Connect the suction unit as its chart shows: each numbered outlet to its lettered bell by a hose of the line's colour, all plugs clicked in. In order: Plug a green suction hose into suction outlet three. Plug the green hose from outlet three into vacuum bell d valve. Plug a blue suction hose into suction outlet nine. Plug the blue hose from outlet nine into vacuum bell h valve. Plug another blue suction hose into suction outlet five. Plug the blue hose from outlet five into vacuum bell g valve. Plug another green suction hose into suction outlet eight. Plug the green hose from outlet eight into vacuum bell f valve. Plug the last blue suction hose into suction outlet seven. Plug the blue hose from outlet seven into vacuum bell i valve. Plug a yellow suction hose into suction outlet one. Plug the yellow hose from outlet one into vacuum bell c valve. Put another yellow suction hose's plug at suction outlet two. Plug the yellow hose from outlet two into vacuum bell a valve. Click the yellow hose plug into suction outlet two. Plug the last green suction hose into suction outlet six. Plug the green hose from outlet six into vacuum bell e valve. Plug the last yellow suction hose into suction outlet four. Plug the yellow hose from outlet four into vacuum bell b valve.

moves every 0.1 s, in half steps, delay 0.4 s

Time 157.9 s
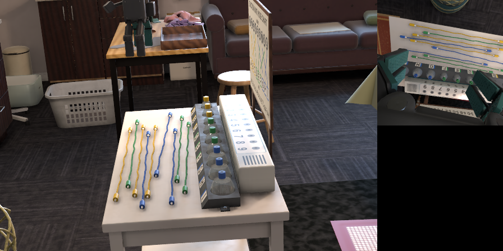C520 R459590661500600499510501599112e379476591

hold
B498500504
B493500516
B486500532
R497498505 B480499546
R496498507 B475499558
B471498565
R499500502 B469498570
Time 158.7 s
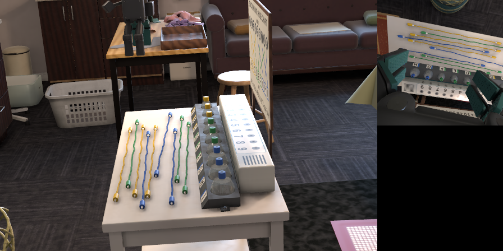C520 R457590666500600500507500600112e379476593

B469498569
B470498565
B474499557
B479499546
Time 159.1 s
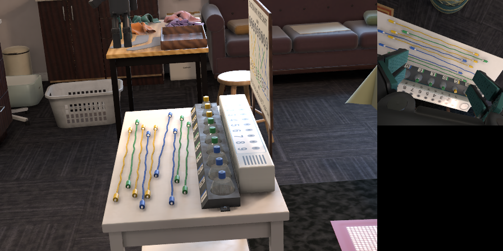C520 R442590695500600499489501599112e379476607

R502500497 B485499533
B492500517
R504500498
R505500496
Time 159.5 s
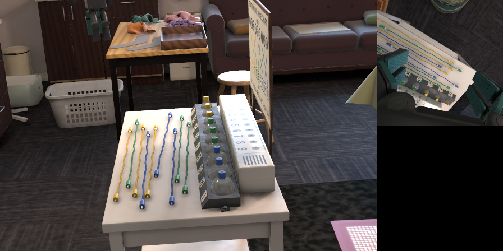C520 R421590721500600499471501596112e375476624

hold
R497500501
hold
hold
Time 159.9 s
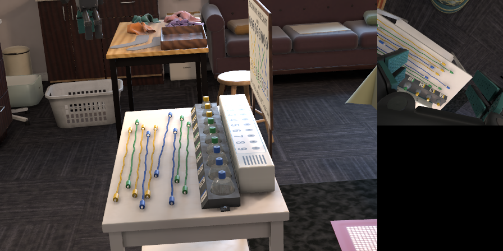C520 R416590726500600499467501594112e373476629

R504502501502502501460
R519514508506512509460
R537526517512524515460
R549534521514528519460
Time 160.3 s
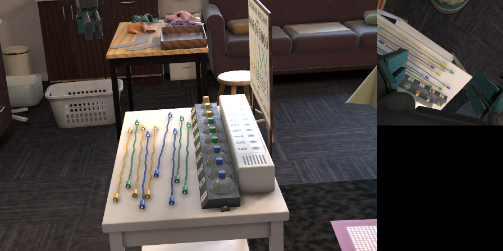C520 R416590726500600499467501594112e373476628

R549532521516528520472
R546530521517530518500
R546532521517530518500
R547534519516530520500e564552480
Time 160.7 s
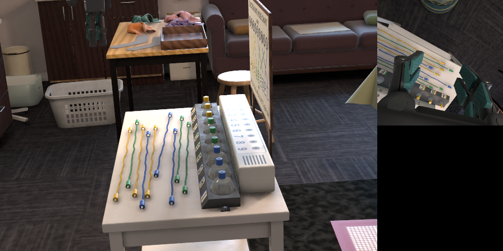C520 R421594728493600506478493597065e379479628

R550534519516530520500
R548532518517528518500
R545530518517528518500
R546532521517530518500
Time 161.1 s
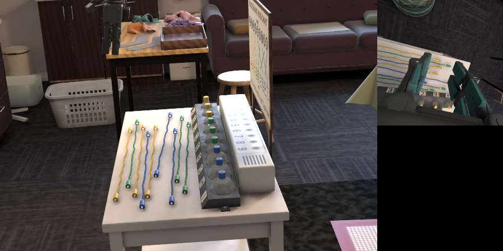C520 R431601733481596520502480598044e392489627

R547534519517530518500
R548534518517530518500
R547532517517530518500
R545532518517530518500
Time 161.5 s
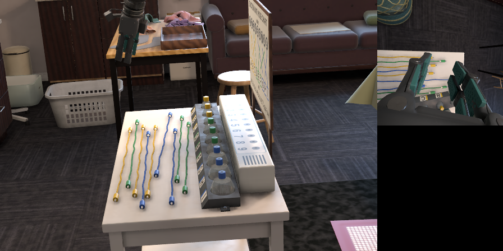C520 R441607736474591534523472593044e404501623

R547534519517530518500
R547534519517530518500
R545534518517528518500e539570473
R545534516517530518500
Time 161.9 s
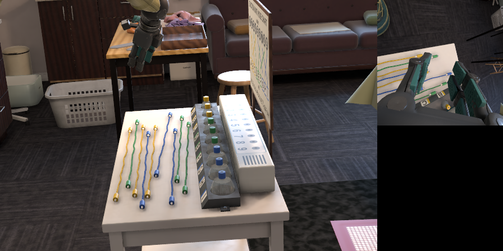C520 R451614740471582550548467582044e414512619

R545536516516530520500
R544538517516530520500
R539540517517530518500
R539540514517530518500
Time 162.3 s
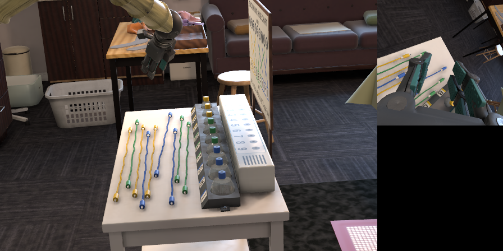C520 R463623745473570567571467563044e422526615

R540542512517530518500
R534546513517530518500
R532548514517530518500
R529550510517530518500
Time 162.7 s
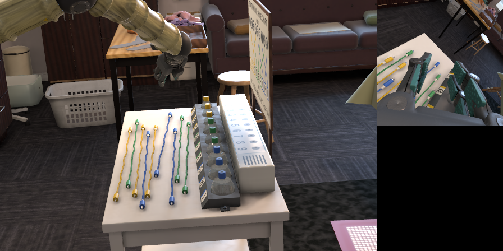C520 R472631748480558579587473541044e429541611

R524552507517530518500
R518556505517530518500
R512558503517528518500
R506558502514524514500
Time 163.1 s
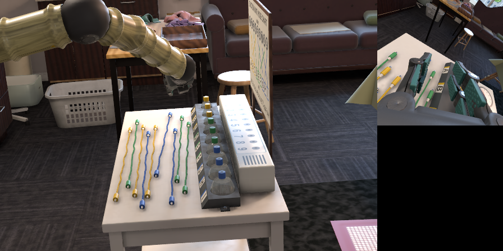C520 R480642751491546588597483518044e434557606

R500552500511520509500
R497530501
R497508501503504502500
hold
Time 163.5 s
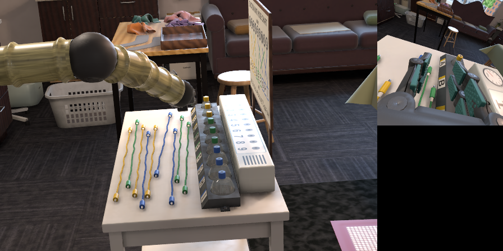C520 R484654752504535593600497496044e437579599

hold
hold
hold
hold
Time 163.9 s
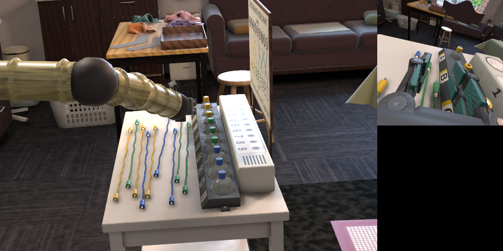C520 R484660752510532594599501489044e437592595

R498498503
hold
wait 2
R507520500499508497474
R513542499499514497500
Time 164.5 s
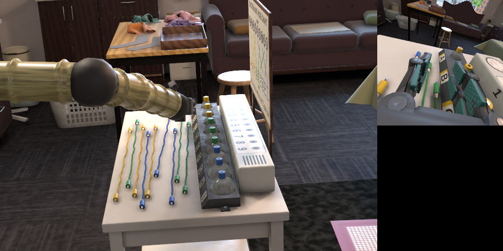C520 R484659752510532594599501489044e436593595

R511546498500510500500
R506534499
R497522501500502500500
R494514501
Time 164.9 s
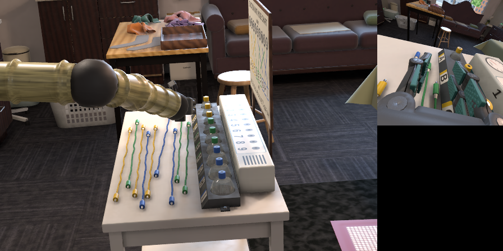C520 R485661752512532594599500487043e436595595

R496510499
R493510500
R493508500
R493508500
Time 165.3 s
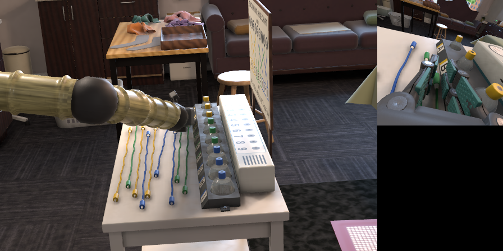C520 R486669752517532593598500483018e435604594

R494512501
R496514499
R497514501498500499482
hold
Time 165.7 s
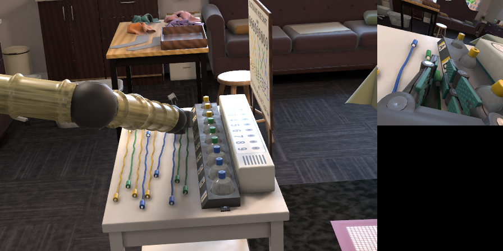C520 R485670752517532593598500482018e435606594

hold
hold
hold
hold
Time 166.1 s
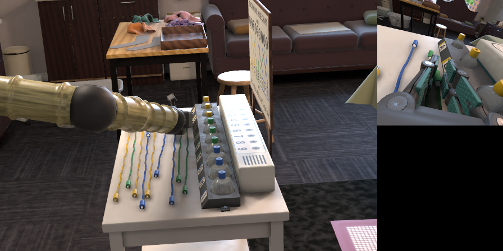C520 R484670752517531594598500482016e435608593

hold
R500486500495494497500
R503460499491490492500
R502446501487482487500
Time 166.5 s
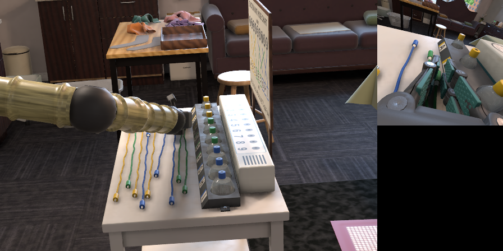C520 R484670752517531594598499482012e435609593

R499448502484476480500
R502454501481476478500
R504458501481476478500e498392542
R506456499481474478500
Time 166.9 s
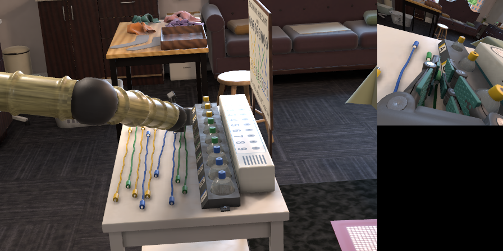C520 R485667752515533593599496485012e436601594

R506458499481474478500
R504458501481474478500
R504458501482474476500
R504458498482474476500
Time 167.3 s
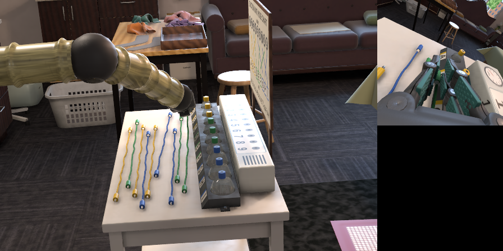C520 R485657752505542591598480504012e437578602

R505460496481474478500
R507460497481474478500
R509462497482474476500
R512464493482476476500
